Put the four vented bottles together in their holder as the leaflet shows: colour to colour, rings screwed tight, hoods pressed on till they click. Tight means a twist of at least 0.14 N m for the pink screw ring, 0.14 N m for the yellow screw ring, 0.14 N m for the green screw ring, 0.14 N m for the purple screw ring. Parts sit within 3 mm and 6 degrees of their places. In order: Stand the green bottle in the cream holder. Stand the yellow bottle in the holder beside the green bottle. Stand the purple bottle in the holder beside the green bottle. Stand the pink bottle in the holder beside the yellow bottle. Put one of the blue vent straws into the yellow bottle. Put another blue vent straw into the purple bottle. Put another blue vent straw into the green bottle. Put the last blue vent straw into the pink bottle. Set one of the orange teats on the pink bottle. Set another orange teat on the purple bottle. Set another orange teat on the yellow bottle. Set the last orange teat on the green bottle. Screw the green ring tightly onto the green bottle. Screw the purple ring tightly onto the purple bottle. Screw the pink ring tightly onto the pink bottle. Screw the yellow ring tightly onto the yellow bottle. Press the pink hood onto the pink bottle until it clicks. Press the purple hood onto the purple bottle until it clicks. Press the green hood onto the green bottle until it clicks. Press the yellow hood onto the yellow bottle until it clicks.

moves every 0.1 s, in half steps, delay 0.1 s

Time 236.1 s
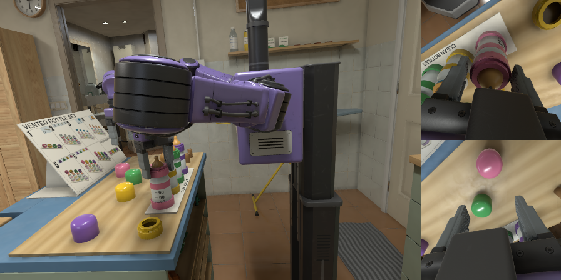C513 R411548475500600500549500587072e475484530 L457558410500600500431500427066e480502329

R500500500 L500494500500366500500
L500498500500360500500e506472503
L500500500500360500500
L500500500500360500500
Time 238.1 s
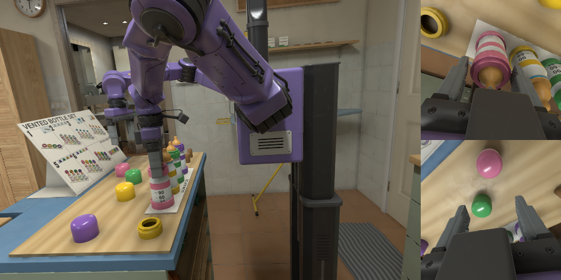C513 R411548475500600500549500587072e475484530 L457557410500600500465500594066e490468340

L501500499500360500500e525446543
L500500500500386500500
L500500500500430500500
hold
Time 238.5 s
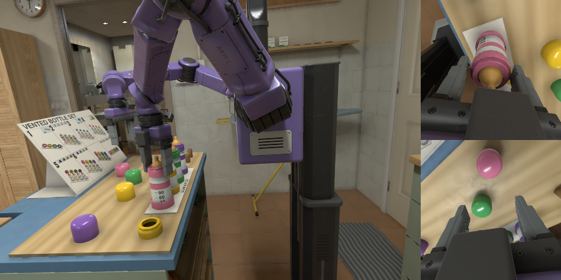C513 R411548475500600500549500587072e475484530 L457557410500600500412500547066e493461346

hold
hold
hold
L501500501500502500460
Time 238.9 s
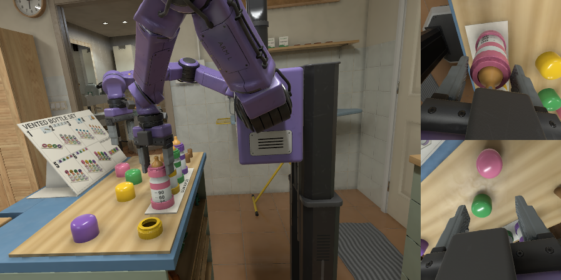C513 R411548475500600500549500587072e475484530 L457557409500600500407500536066e494460347

L501500501500500500460
L500500500500500500460
L500500500500500500490
L500502500500526500490
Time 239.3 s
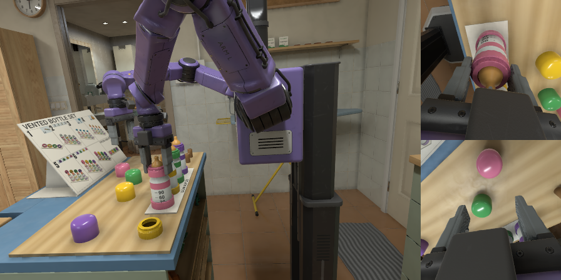C513 R411548475500600500549500587072e475484530 L457557410500600500407500536056e494460347

L500506500500572500490e480532472
L500508500500614500500
L500508500500634500500e469562452
L500510500501640499500e471564456
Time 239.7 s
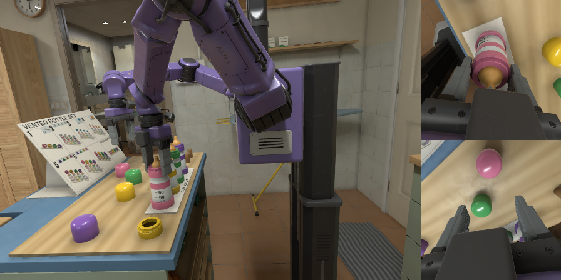C513 R411548476500600499549501587072e475483530 L457557410500600500424500565056e492463344

L500510500501640499500e472564460
L500510500501642499500e476558467
L501512499500642500500e479554473
L501512499500642500500e482552476
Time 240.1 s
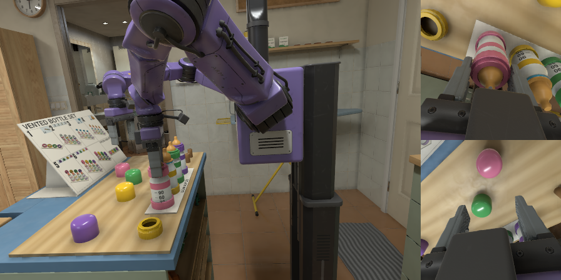C513 R411548475500600499549501587072e475483530 L457558410500600500499500600056e487474337

L501514499501640499500e482550481
L501514499501640499500e483548483
L501514499501640499500e485546487
L501516499500642500500e485546487
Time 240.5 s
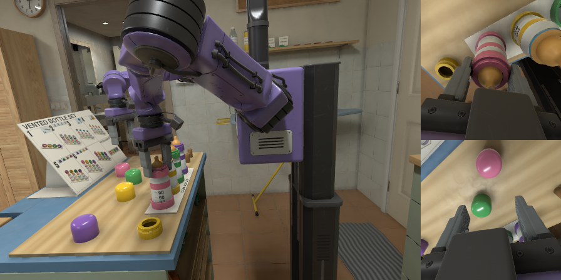C513 R412548476500600499549501587072e475483530 L457558410500600500574500567056e485482333

L501516499499642499500e485544490
L501516499499642499500e484542493
L500518497499642499500e489540489
L500518497501642499500e490540493
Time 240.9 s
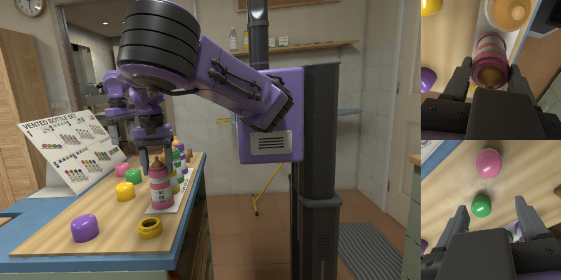C513 R412548476500600499549501587072e475484530 L457558410500600500599500488056e483488331

L500518497501642499500e490538496
L500518497500640500500e492538494
L499516499500640500500e490536496
L499516499500642500500e490536499
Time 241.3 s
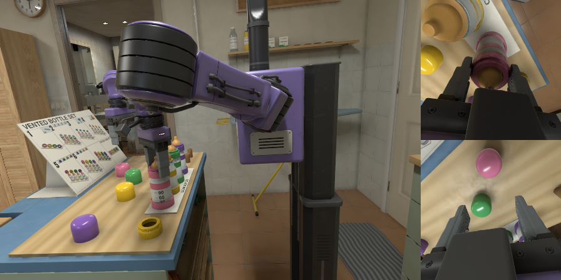C513 R412548476500600499549501587072e475484530 L457558410500600500556500417056e481494330

L499514499499642499500e490532499
L499514499500642500500e493534499
L499514499500642500500e496532496
L500514500501618499500e497530494
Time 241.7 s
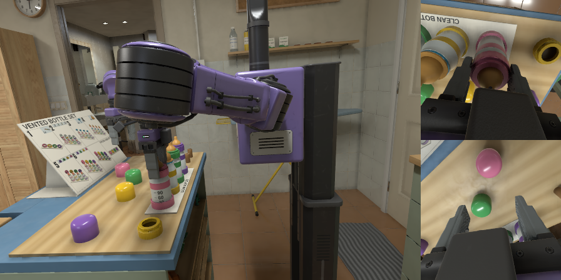C513 R412548475500600500549501587072e475484530 L457559410500600500475500403055e480499329

L500514500501572499500
hold
L500514500499508499500
hold
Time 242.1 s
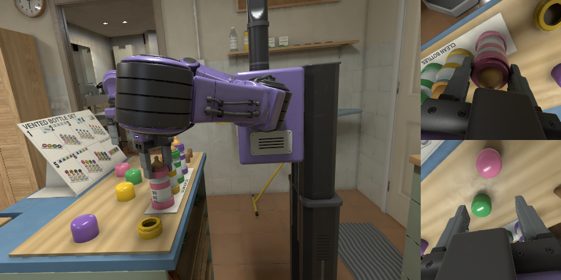C513 R412548475500600500549501587072e475484530 L457559410500600500431500428055e480502329

hold
hold
L500506500
L500500500
L500498500
